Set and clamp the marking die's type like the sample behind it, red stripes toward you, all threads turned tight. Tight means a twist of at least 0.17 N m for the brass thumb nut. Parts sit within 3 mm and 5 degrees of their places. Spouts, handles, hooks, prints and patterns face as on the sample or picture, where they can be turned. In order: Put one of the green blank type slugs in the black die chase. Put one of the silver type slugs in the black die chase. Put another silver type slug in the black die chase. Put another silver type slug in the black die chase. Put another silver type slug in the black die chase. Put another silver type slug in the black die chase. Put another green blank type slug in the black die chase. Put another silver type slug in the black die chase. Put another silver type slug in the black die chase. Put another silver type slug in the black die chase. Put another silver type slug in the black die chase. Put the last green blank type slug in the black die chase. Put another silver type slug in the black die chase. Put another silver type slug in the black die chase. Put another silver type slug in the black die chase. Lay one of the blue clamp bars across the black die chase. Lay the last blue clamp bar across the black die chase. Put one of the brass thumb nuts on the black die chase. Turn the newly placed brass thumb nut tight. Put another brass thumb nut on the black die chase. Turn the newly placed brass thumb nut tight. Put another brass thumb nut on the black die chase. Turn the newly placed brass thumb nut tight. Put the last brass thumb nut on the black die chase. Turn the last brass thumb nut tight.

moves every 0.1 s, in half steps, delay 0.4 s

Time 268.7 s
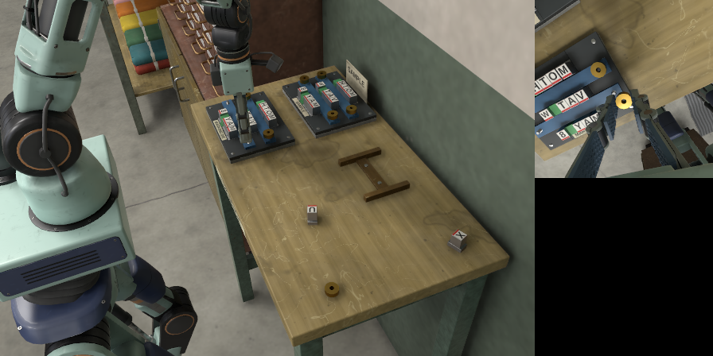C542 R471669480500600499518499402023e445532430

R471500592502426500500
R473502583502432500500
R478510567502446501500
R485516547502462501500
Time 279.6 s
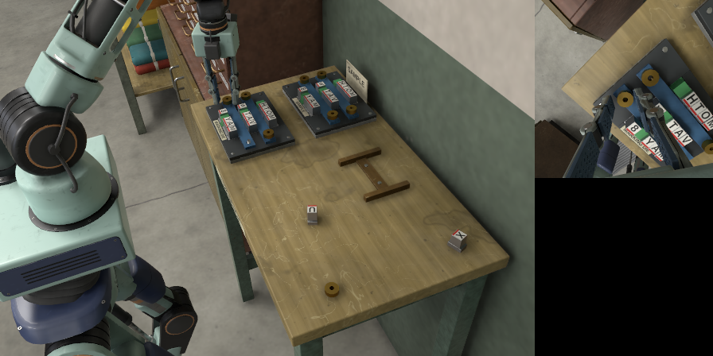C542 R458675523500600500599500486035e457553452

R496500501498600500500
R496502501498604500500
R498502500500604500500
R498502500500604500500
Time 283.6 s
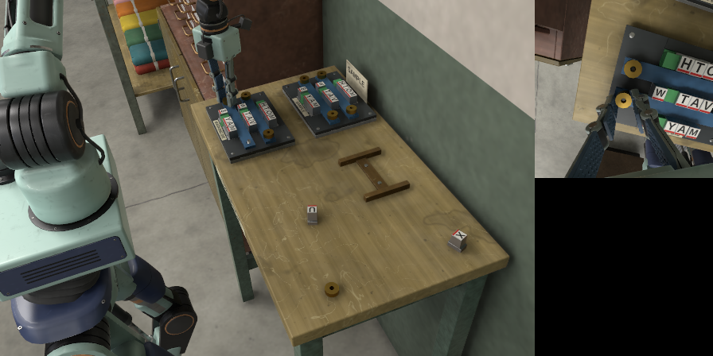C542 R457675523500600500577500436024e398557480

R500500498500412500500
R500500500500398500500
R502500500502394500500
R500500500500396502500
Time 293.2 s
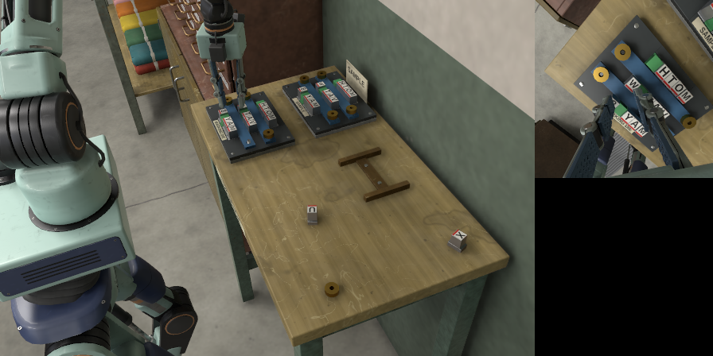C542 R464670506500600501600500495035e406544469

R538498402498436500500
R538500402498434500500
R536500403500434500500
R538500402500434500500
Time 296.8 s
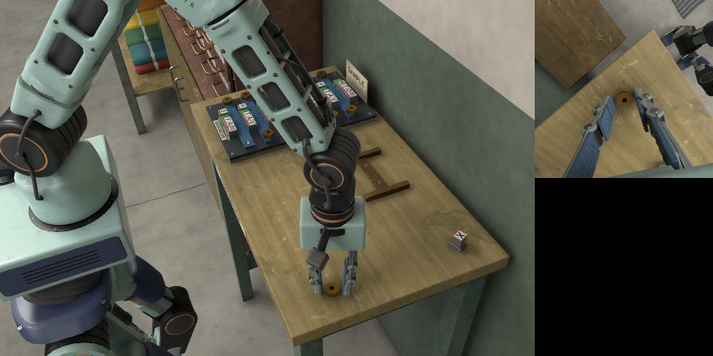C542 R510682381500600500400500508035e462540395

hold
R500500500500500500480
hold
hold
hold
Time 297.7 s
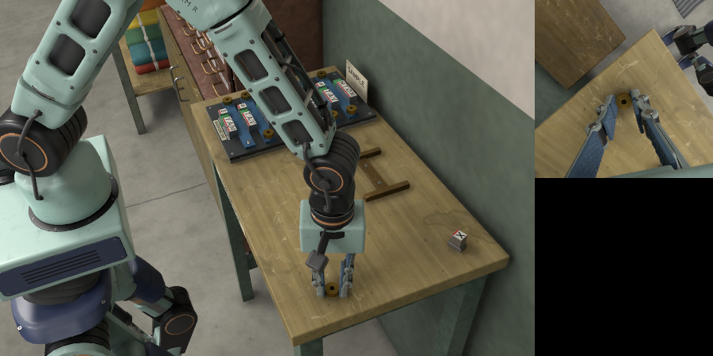C542 R510682381500600500400500508025e462540395

R500472502
R499452504500496500500
R495440512500490500500
R489452530500478500500
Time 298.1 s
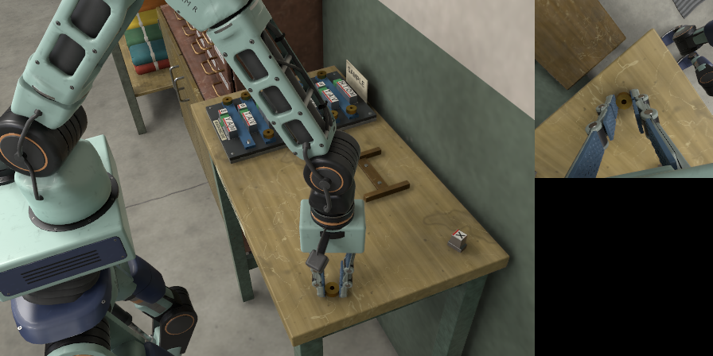C542 R510682381500600500400500508024e462540395

R481472550500462500500
R473488573500444500500
R464496589500430500500
R462500598500424502500
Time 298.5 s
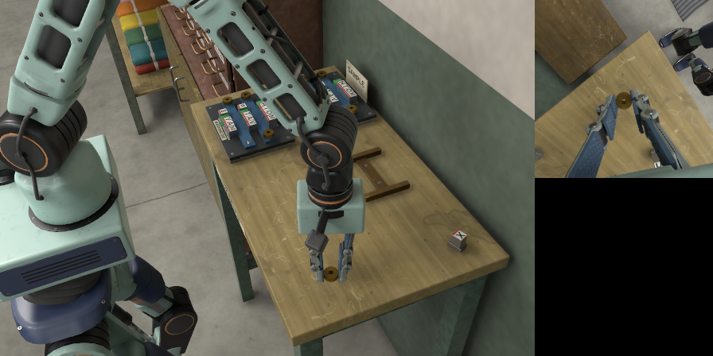C542 R509670384501600500400501500024e454534397

R461500600500422502500
R461500600502422501500
R461500600502422500500
R461500602502422500500
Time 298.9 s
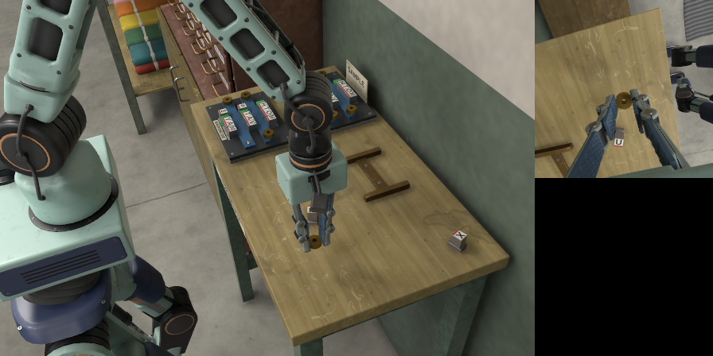C542 R503669400501600500409500459024e449530401

R463500600502422500500
R461500600502422501500
R461500600502422501500e500502533
R461500602502422501500e503506536
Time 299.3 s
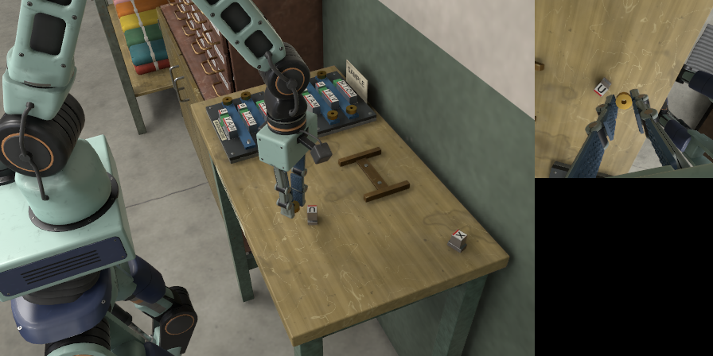C542 R494669425500600500455500411024e445528408

R463500600502424500500e507508529
R463500600502422500500
R461500600502422500500
R462500598502426501500
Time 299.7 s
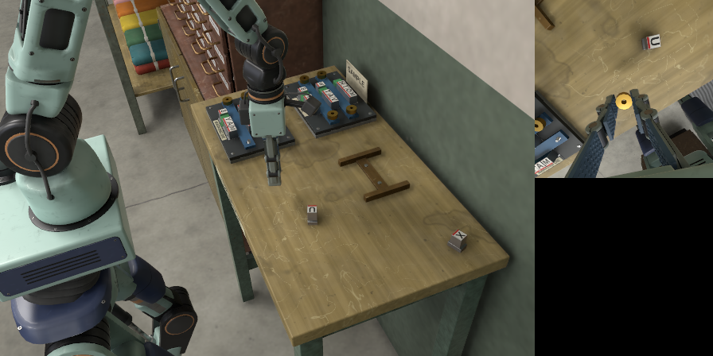C542 R486669447500600500513500401024e445529415

R465502591502430501500
R473508573502444500500e537528518
R480516552500458500500e543532508
R491516529502478501500e532524504
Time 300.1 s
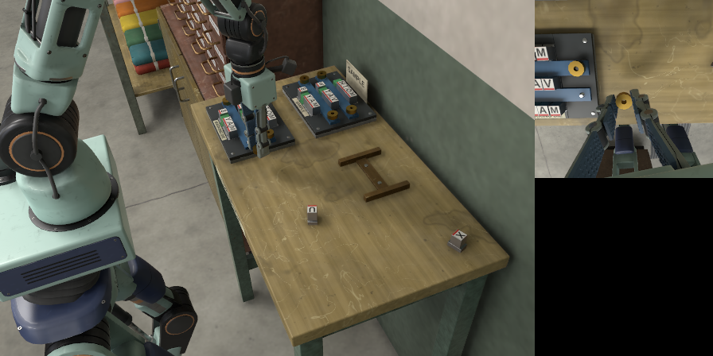C542 R477669469500600500566500425024e448532422

R497512511502492501500e515512502
R499506502502498500500e504504501
hold
hold
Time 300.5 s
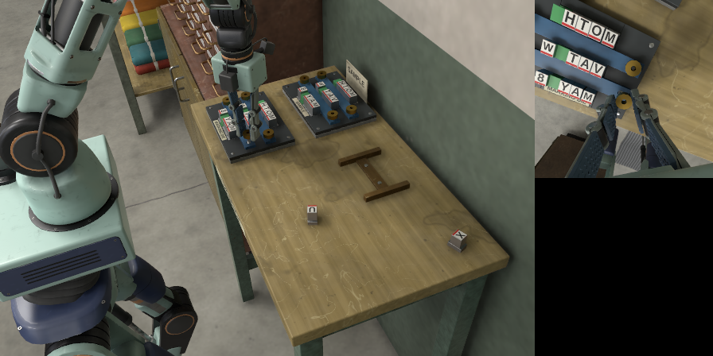C542 R473672482500600500587500451024e456537425

hold
hold
R500502500
R500504500
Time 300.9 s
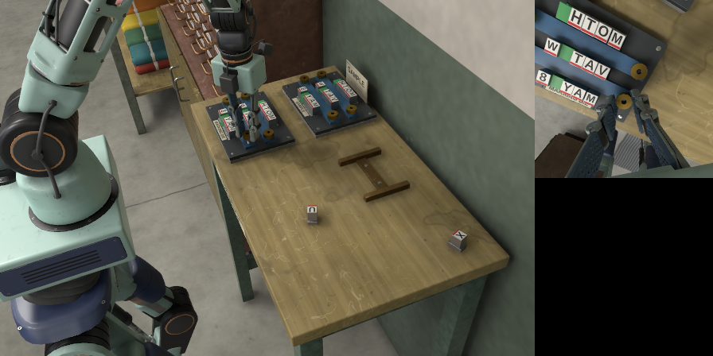C542 R473673482500600500587500451024e457538425

R500504500
R500506498
R500506498
R500506500
R500506500
hold
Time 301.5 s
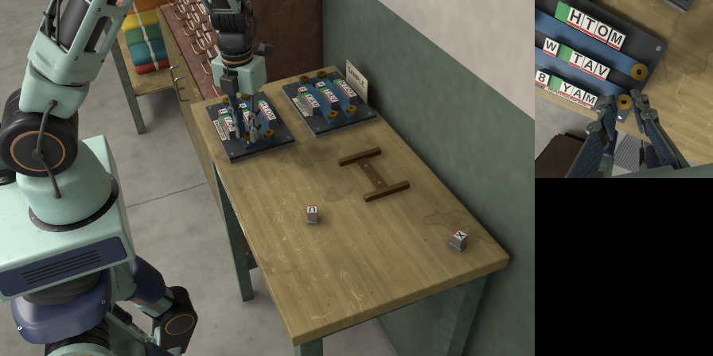C542 R473673482500600500587500451024e457538425

hold
hold
R500500500500508500500
R500500500500522500500
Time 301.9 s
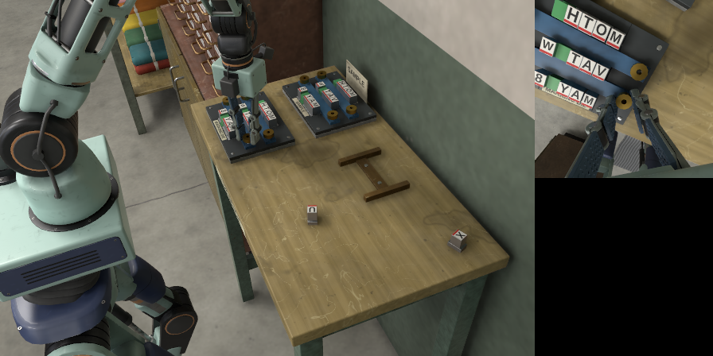C542 R473675482500600500587500451024e457539426

R500500500498556500500
R500500500498586500500
R500500500498600499500
R500500500498602499500
R500500500498602500500
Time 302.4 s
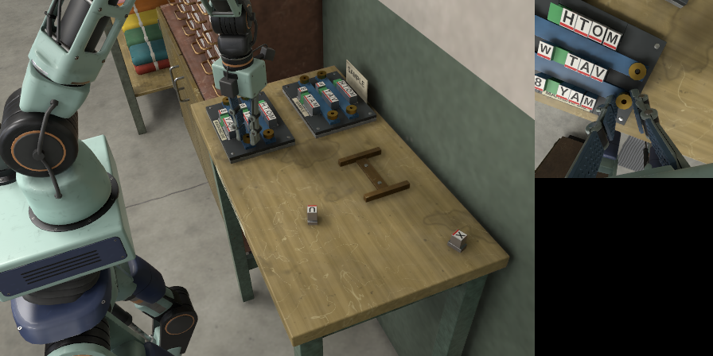C542 R473675482500600501583500445024e457539426

R500500500500602500500
R500498500500604498500
R500498500498602499500
R500498500498602500500
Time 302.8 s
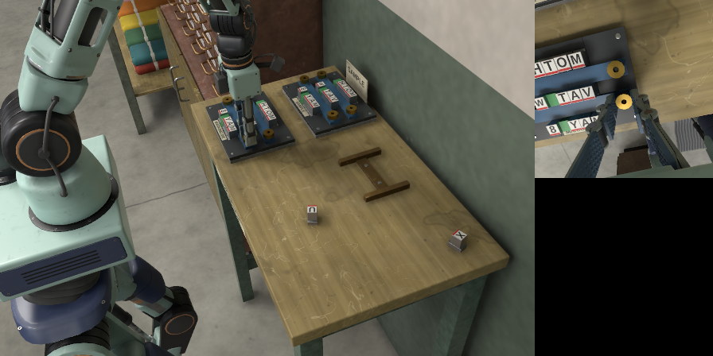C542 R473675482500600500518500402024e451536433

R502498500498600500500
R502498500498604500500
R502498500498602500500
R502498500498602500500
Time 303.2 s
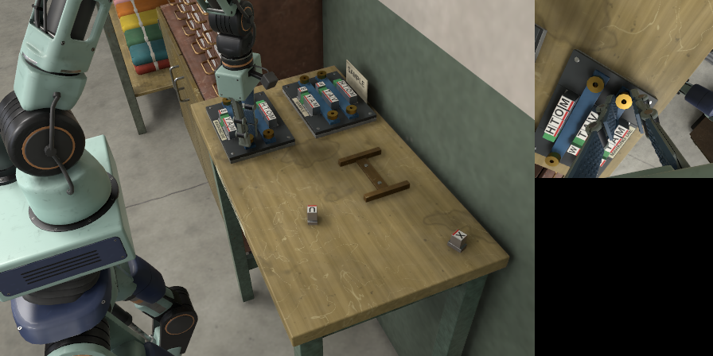C542 R473675482500600500444500417024e445535437

R502498500498602500500e470500528
R502498500498602500500
R502498500498604500500
R502498500498602500500
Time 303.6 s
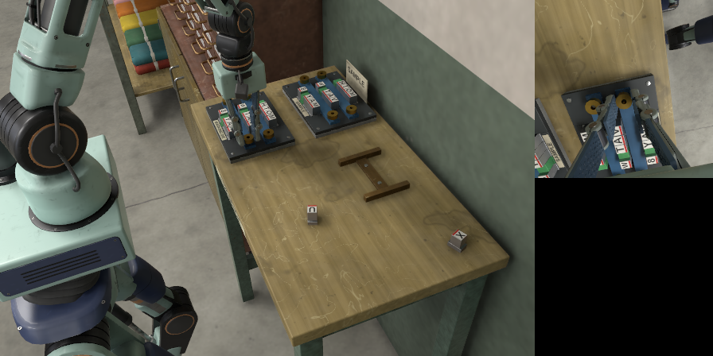C542 R473675482500600501404500472024e441534440

R504498499498602500500
R504498499498602500500
R504498499500602498500
R504498499500604498500
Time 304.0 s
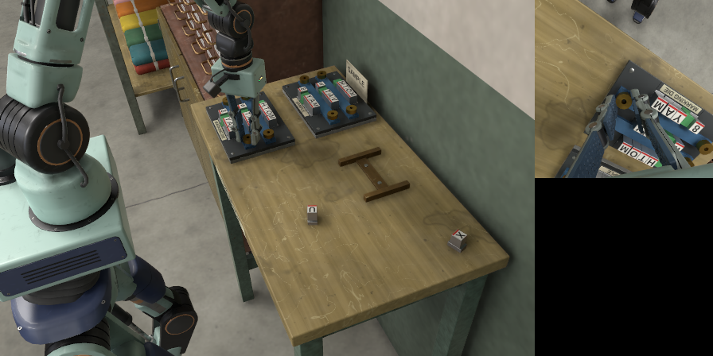C542 R472675482500600500417500556024e434534447

R504498499498604499500
R504498499498602499500
R504498499498602499500
R504498499498602499500
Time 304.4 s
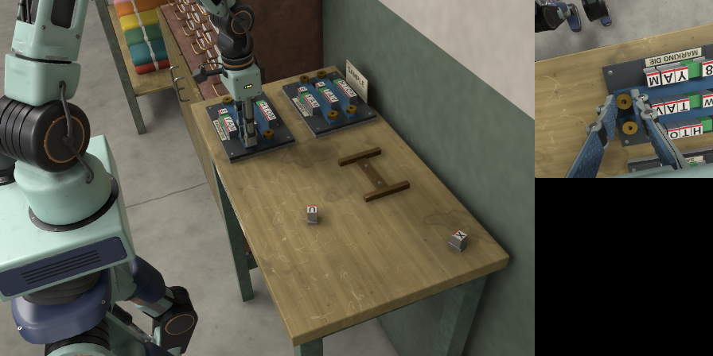C542 R472675482500600500480499598024e429535452

R504498499498602499500
R506498499498604499500
R506498499498604499500e465516533
R506498499498604499500
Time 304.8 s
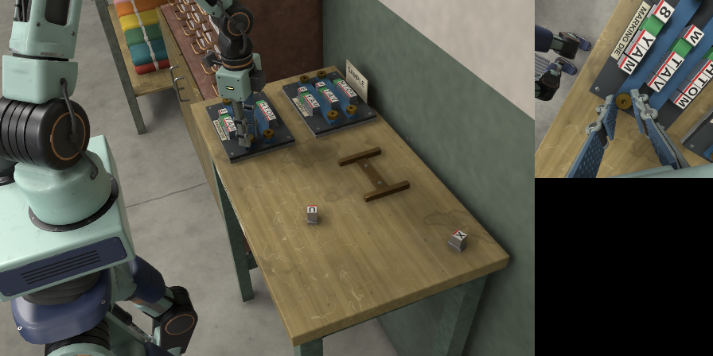C542 R472675482499600501546500589024e425536455

R506498499498602499500
R506498499498602500500
R506498499498600500500
R506498499498592499500
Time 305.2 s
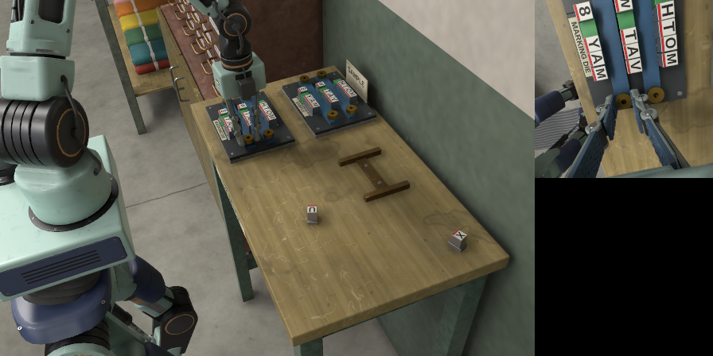C542 R472675482500600501595500530024e419539461

R506498499500580498500
R506498499500560498500
R506496499500542498500
R506496499500522498500
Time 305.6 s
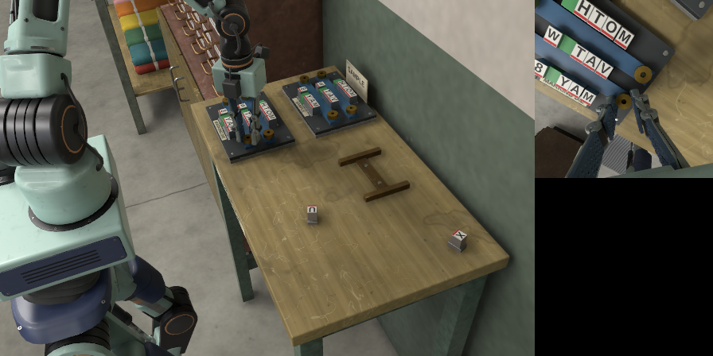C542 R472675482499600500589501455024e413543467

R506496499500506498500
hold
hold
R504498499500492498510
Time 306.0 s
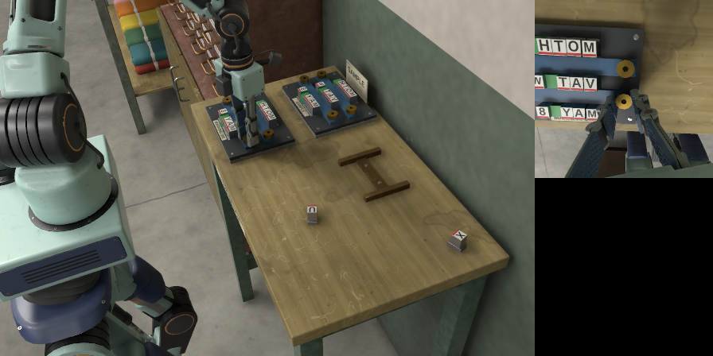C542 R472675482499600500558501419024e409546470

R502498500500476498500e500498498
R500498498500442500500
R498500499500412500500
R500500498500400500500
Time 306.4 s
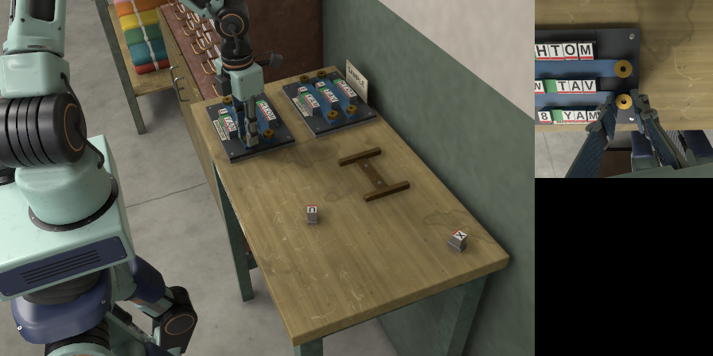C542 R472675482499600500556501417024e409546470

R500500498500396500500
R500500500500396500500
R498500500500396500500
R498500500500396500500
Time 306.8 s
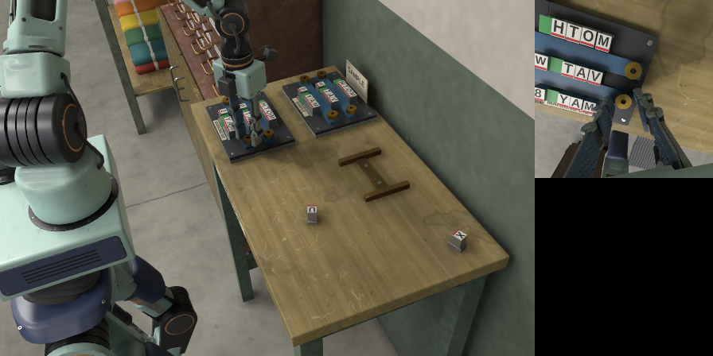C542 R473675482500600500589500454034e413542466

R500500500500396500500
R500500500500396502500
R500500500500396502500
R500500498500398500500
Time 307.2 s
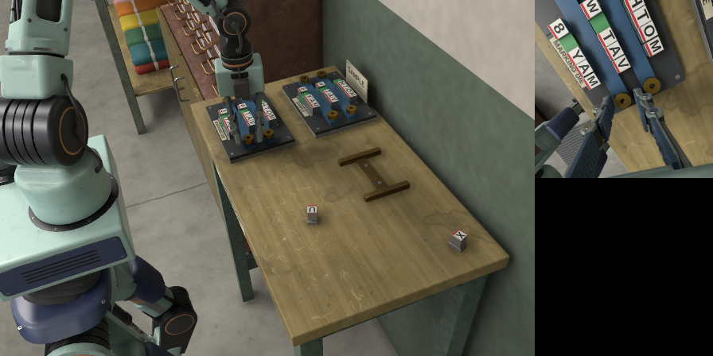C542 R472675482500600500598500521034e418539462

R500500500502396500500e519494479
R500500500500398502500
R498500500500396500500
R500500500500396500500
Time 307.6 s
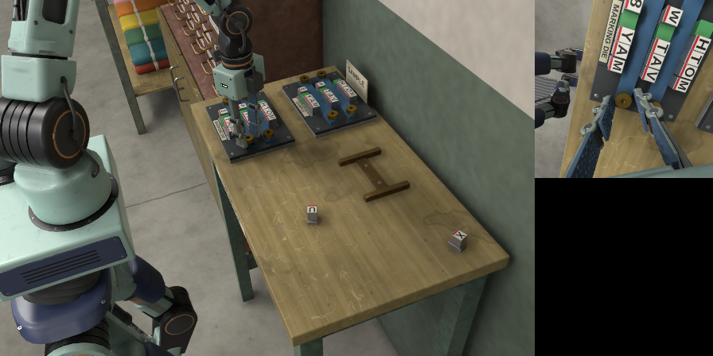C542 R472675482500600500545500589034e426536455

R500500500500396502500
R500500500500396502500
R500500500502396500500
R498500500502396500500
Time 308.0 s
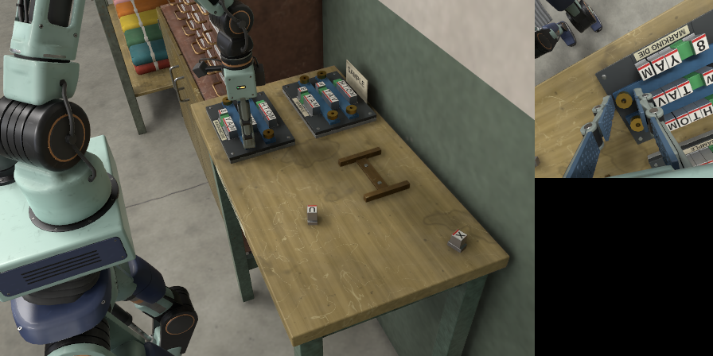C542 R472675482500600500469500595034e430535450

R498500500500396500500
R500500500500398502500
R500500500500396502500
R500500500500396500500
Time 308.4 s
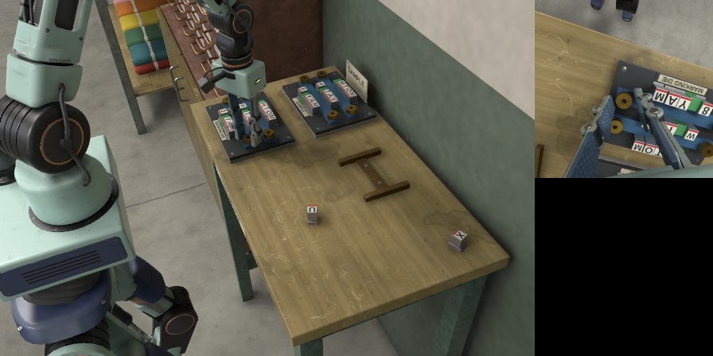C542 R473675482500600500415500553034e435534446

R500500500502398500500
R498500500502398501500e520502483
R500500498500396500500
R500500500500396500500
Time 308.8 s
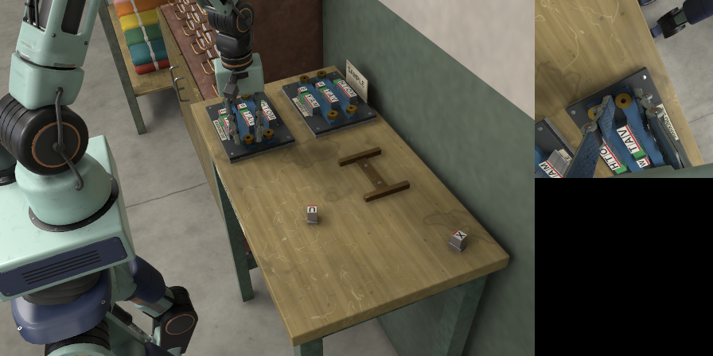C542 R472675482500600500403500477034e441534441

R500500500502396500500
R500498500502398500500
R498500500500396500500
R500500500500396502500
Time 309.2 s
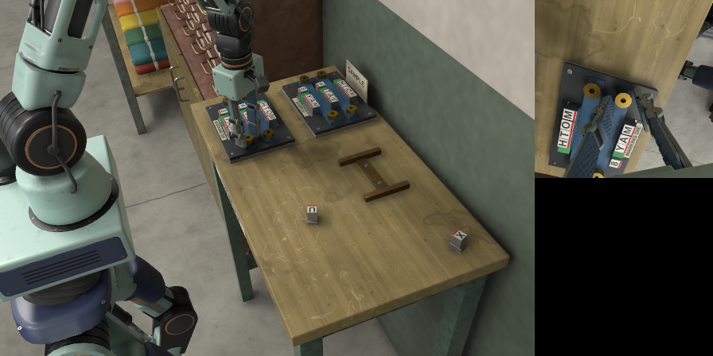C542 R472675482500600500447500415034e445535437

R500500500500398502500
R500500500502408500500
R499500502502420500500
R500500500500440500500
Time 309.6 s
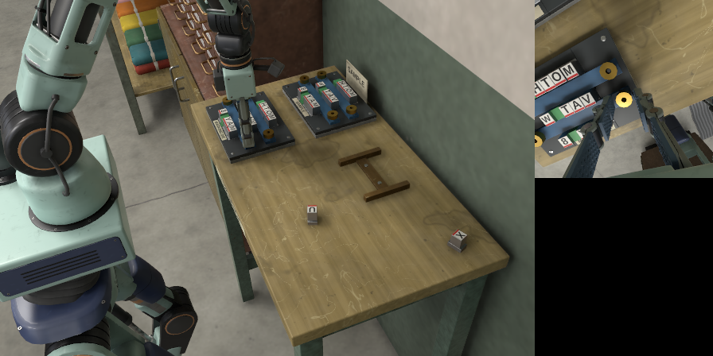C542 R472675482501600500523500403034e451536432

R500500500500458502500
R500500500500478502500
R500500500500494500500
hold
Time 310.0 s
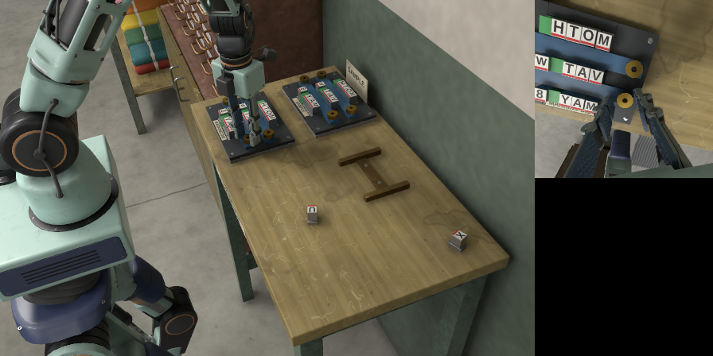C542 R472675482500600500584500445034e457539426

R500500500
R500500500500502500480
R500502500500508500500
R500502500500522500500
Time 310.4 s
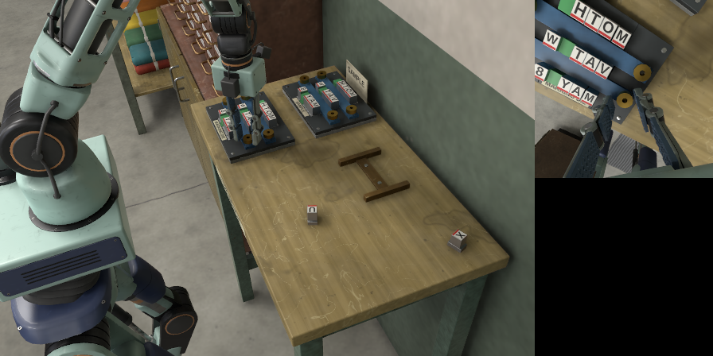C542 R472675482500600500591500458034e459540425

R500502500500556500500
R496502501500588500500
R496502501500602500500
R496502501498604500500
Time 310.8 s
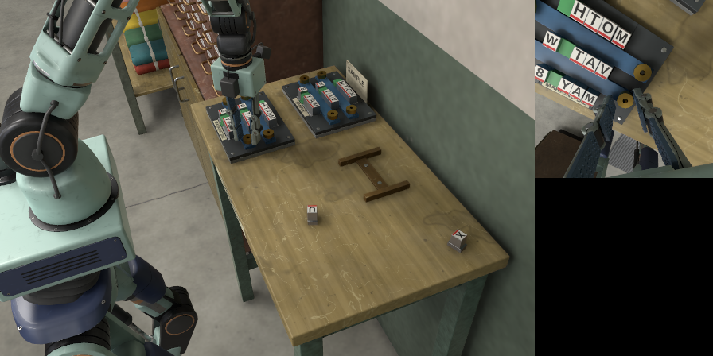C542 R472675482500600500590500456028e458540426

R496502501498604500500
R496502501498606500500
R496502501498606500500
R496502501498606500500
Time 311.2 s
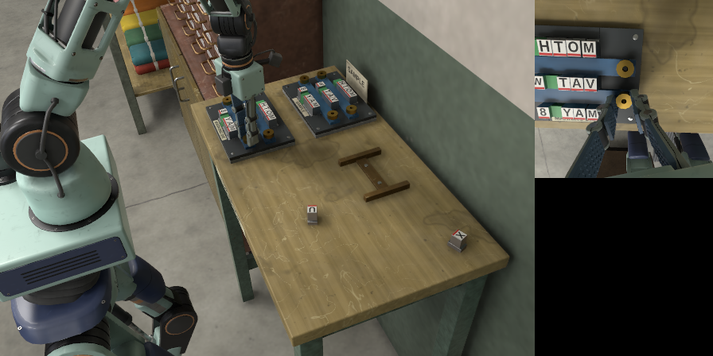C542 R473675482500600500552500414023e454537429

R496502501498608500500
R498502500498606500500
R498502500498606500500
R498502500499606502500
